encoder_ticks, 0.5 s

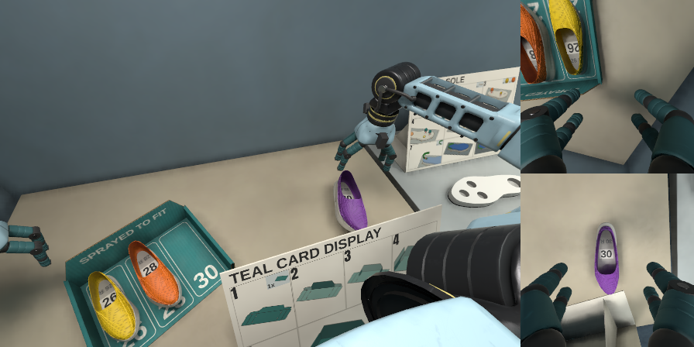R joints 118 100 -120 101 -95 88 -53, 364 -527 182, 0 0 -100, -56 -83 0, 101, tips 19 -59 131, 19 58 131, -19 59 131, -19 -59 131. L joints 77 45 -78 86 -100 92 132, 532 234 181, 0 0 -100, -3 100 0, 68, tips 19 42 130, 19 -42 131, -19 -42 131, -19 42 131. Torso joints 812. Base. Head -33 48. Camera 120 -45 651, 56 -37 -74, -55 -84 0
3390,3185,678,3195,967,3049,1440,101,19,-59,131,19,58,131,-19,59,131,-19,-59,131,2919,2560,1164,3031,914,3094,3548,68,19,42,130,19,-42,131,-19,-42,131,-19,42,131,812,0,0,2048,1668,2589

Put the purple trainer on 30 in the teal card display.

3358,3171,643,3179,968,2982,1433,86,19,-49,131,19,51,131,-19,52,132,-19,-51,132,2919,2560,1164,3030,914,3094,3548,68,19,42,130,19,-43,131,-19,-42,131,-19,43,131,812,0,0,2048,1670,2590
